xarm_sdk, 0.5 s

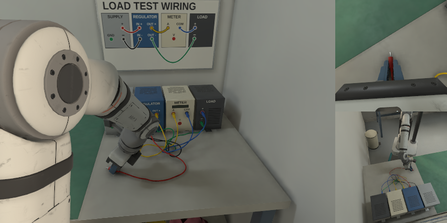R 485 166 15, 2 50 -87, 100 -3 0, 11. Base. Camera 54 -167 480, 84 30 -45, 34 -94 1
arm.set_servo_cartesian([485.4, 165.9, 15.4, -180.0, -29.9, 88.0])
arm.set_gripper_position(81)
base.move(0.0, 0.0, 0.0)

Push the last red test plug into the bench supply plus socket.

arm.set_servo_cartesian([548.7, 185.4, 73.2, -179.8, -29.7, 61.4])
arm.set_gripper_position(3)
base.move(-0.1, 0.0, 0.0)
